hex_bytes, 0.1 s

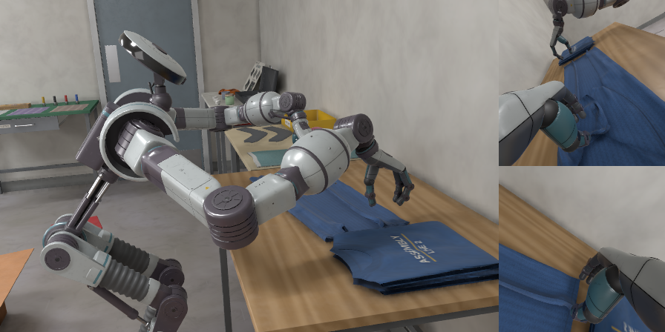R 376 518 1348, -1 100 0, 98 1 20, 58, tips 21 19 153, 29 97 155, 6 97 154. L 187 533 1816, 0 100 0, -43 0 90, 30, tips 21 -33 153, 30 -83 155, 6 -83 155. Base. Camera 608, -1 28 96, 100 5 0

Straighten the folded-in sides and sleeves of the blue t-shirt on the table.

80080080080080080082A80080080080080080080080080085681F82E80B7F082EC10800800800800800800800800800800800800
